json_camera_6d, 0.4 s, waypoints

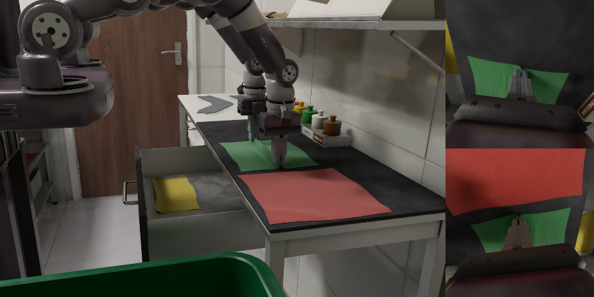R 144 28 1001, 1 95 31, -98 8 -20, 3. L 96 -37 1201, 0 95 31, 98 -6 21, 3. Base. Camera 1208, 0 -95 -31
{"right": {"position": [0.144, 0.028, 1.001], "rotation": [0.214, 0.302, -0.929, -0.977, 0.079, -0.199], "gripper": 0.003}, "left": {"position": [0.096, -0.037, 1.201], "rotation": [-0.217, -0.304, 0.927, 0.976, -0.064, 0.207], "gripper": 0.003}, "base": [0.000, 0.000, 0.000]}

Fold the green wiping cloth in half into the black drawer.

{"right": {"position": [0.123, -0.004, 0.985], "rotation": [0.214, 0.300, -0.930, -0.977, 0.078, -0.200], "gripper": 0.001}, "left": {"position": [0.075, -0.070, 1.185], "rotation": [-0.217, -0.306, 0.927, 0.976, -0.062, 0.208], "gripper": 0.001}, "base": [0.000, 0.000, 0.000]}
